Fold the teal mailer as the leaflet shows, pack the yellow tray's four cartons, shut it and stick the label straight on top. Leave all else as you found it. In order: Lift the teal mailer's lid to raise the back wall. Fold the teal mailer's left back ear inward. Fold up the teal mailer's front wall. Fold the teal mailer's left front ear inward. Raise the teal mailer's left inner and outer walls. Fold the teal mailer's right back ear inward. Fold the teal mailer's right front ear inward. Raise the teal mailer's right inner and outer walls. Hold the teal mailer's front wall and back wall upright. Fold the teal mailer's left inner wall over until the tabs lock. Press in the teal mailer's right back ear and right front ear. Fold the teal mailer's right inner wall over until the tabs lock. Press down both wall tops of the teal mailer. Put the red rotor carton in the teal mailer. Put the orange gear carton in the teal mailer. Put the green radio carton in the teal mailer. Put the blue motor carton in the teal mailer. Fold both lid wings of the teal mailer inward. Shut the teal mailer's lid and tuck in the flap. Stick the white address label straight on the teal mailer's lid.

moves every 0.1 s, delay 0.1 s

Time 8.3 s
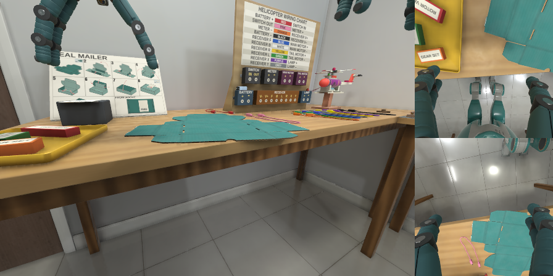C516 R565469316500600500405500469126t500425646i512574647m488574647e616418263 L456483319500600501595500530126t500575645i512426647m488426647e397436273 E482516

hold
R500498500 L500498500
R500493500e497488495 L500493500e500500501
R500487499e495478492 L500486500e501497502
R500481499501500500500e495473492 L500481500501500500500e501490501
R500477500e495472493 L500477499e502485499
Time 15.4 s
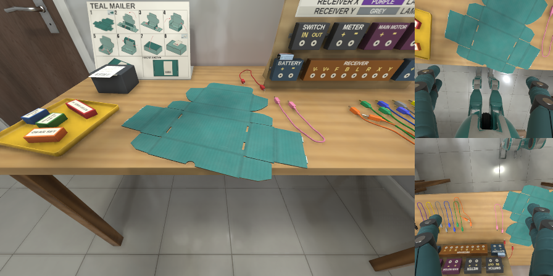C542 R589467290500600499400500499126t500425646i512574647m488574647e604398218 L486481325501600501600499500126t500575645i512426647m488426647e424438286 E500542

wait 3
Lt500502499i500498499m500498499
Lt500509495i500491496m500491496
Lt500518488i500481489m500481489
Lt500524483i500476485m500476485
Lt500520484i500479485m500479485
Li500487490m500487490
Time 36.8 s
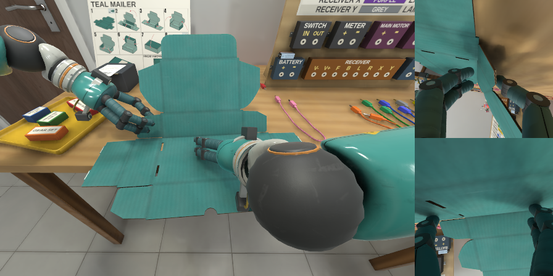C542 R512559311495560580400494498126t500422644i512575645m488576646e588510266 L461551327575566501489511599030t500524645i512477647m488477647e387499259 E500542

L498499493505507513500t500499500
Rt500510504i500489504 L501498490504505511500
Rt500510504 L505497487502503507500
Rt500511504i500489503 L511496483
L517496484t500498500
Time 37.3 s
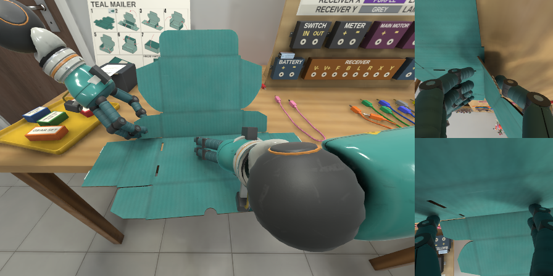C542 R512559311495560580400494498126t500422644i512575646m488576646e589510266 L460551321559581501499500600031t500525646i512477647m488477647e384491260 E500542

Ri500490503 L522497488
L525499495t500498500
L527500502500501500500
Rt500511505i500495502 L527503507500501502500i500503499
Rt500510504i500499500 L526506511499502505500
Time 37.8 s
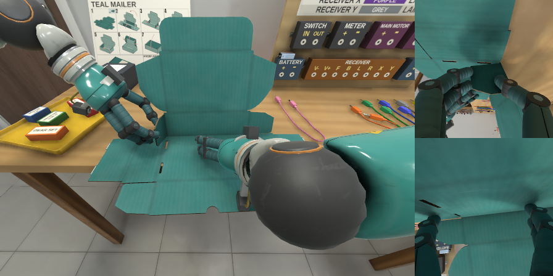C542 R513558311495560580400493499126t500424645i512567649m488576646e589510266 L470549318558582502497500600032t500525646i512476647m488475647e388492263 E500542

Rt500510504i500502499 L521508514499502509500t500498500
Ri500504499 L517509515500501513500
Ri500505499 L508505507
Rt500508503i500507499 L496496495500500496500t500501500
Rt500507502i500508497 L485491487500499489500t500502500
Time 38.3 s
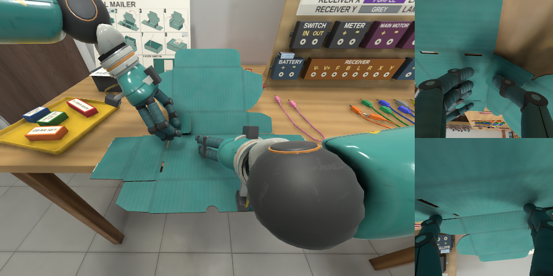C542 R513558311496560580400494499126t500426646i512568648m488576646e588510266 L479553323545589500499500600027t500521645i512477646m488477647e398491272 E500542

Rt500505502i500508497 L479490487500499488500t500503500
Rt500504501i500508496 L475492492500500491500
Ri500508496 L468494496
Rt500503501i500507497 L473496498
Rt500503501 L486499500
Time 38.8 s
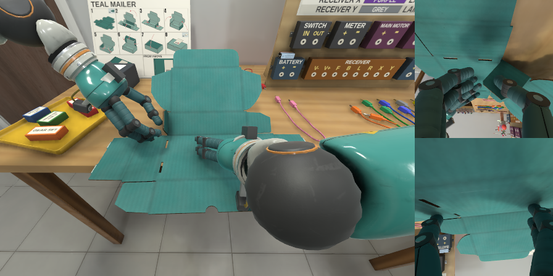C542 R512559311496560580400495499126t500427646i512576645m488576646e588510266 L465548317559581501498500600030t500524645i512477646m488477647e383490259 E500542

Ri500505498
Rt500502501
Ri500503499
Rt500502500i500502499
Rt500502500
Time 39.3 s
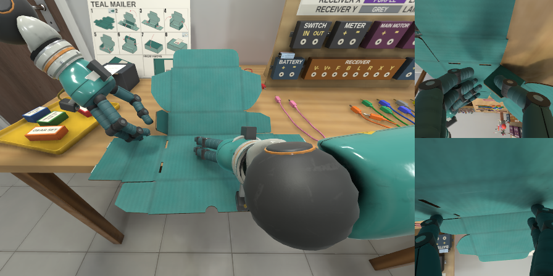C542 R512559311496560580400496498126t500426646i512579645m488576646e588510267 L463547317559581501499500600030t500524645i512477646m488477647e382490259 E500542

Rt500501500i500501499
L500501501
Rt500502501i500499500
hold
Ri500499501
R502508498 L499500499500501500500t500504500i500495500m500496500
R502499498t500503501 L491494491503503500500t500507500i500493500m500494500
R501490498496500502500i500498501 L485488482506506501500t500506500m500494500
